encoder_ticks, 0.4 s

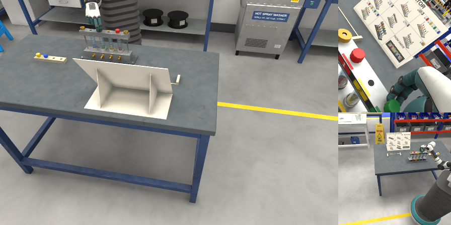R joints 28 8 100 -1 -90 13, 556 -304 1044, 3 -1 -100, 97 -25 3, 16, tips 14 32 123, 24 63 125, 5 63 125, -10 43 56, -22 42 51. Torso joints 448. Base. Camera 1889 -591 1663, -61 35 -71, 49 87 1
2368,2142,3184,2033,1023,2190,16,14,32,123,24,63,125,5,63,125,-10,43,56,-22,42,51,448,0,0,2048

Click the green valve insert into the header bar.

2371,2141,3188,2030,1019,2190,17,14,30,124,24,65,125,5,65,125,-11,43,56,-21,41,52,448,0,0,2048
